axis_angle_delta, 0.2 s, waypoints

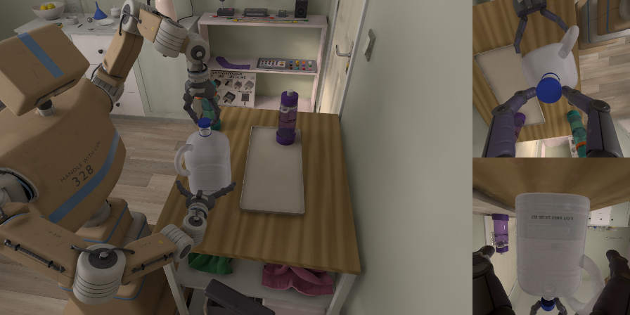R 419 93 91, -10 97 -21, -99 -10 0, 126, tips 0 -94 132, 0 94 134. L 408 176 286, 0 0 -100, -99 16 0, 36, tips 0 23 145, 0 -30 146. Base. Camera 659 -613 847, -14 74 -66, 99 16 -3

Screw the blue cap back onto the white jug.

right position: 0.0 0.0 0.0; rotation: -0.51 0.78 -0.36 0.7; thumb: 0.0 0.1 0.0; index: 0.0 0.0 0.0
left position: 0.0 0.1 -0.1; rotation: -0.21 -0.06 -0.98 0.2; gripper: 2.3; thumb: 0.0 -2.1 -0.8; index: 0.0 3.1 -1.2
base: 0.0 0.0 0.0
